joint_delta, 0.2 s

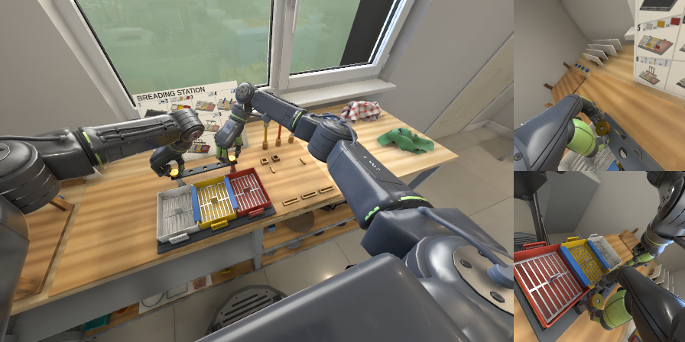R joints 78 20 -71 51 109 -91 -84, 555 -100 927, 1 1 -100, -41 91 0, 24, tips 15 26 124, 24 62 126, 7 67 125, -10 41 66, -21 39 59. L joints 96 9 -107 73 73 -103 133, 559 101 926, 0 1 -100, -34 -94 -1, 23, tips 15 -28 124, 23 -67 125, 6 -65 125, -10 -40 64, -21 -39 58. Torso joints 403. Base. Camera 98 -28 1369, 62 -23 -75, -35 -94 0

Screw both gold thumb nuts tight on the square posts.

R499501501500500502504483t500507499i499499499m499497499r500500497l500500498 L500500500500500500500485t501493498i500504499m500504498r500500497l501500498 B500500500
